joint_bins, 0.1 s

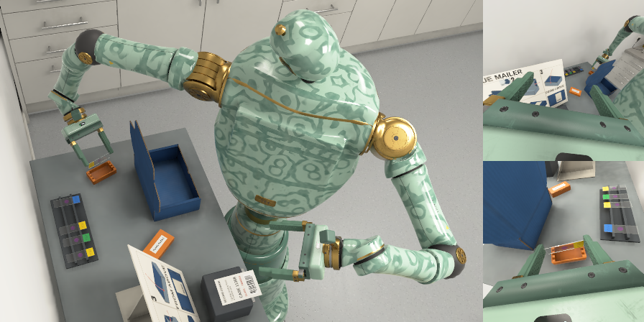R joints -18 89 -73 69 2 92 160, 106 -530 78, 44 72 -53, 86 -52 1, 74. L joints 54 45 -42 122 -95 63 -45, 395 43 416, 9 -93 -35, -99 -7 -7, 110. Torso joints 481. Base. Camera 968 2 1435, -60 -7 -80, -30 94 15

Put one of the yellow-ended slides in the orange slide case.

129 124 129 124 126 128 131 165 128 128 128 128 128 128 128 255 128 128 128 128
